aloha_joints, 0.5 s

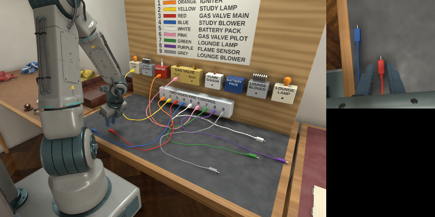R joints -46 19 -25 137 65 32 -123, 370 224 53, 1 40 -92, 100 -3 0, 22. Torso joints 454. Base. Camera -131 -440 528, 72 52 -46, 57 -82 -3
[-0.803, 0.324, -0.431, 2.389, 1.126, 0.564, -2.141, 0.20, 0.454, 0.000, 0.000, 0.000]

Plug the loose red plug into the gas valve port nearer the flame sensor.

[-0.748, 0.404, -0.364, 2.407, 1.318, 0.518, -2.304, 0.20, 0.454, 0.000, 0.000, 0.000]
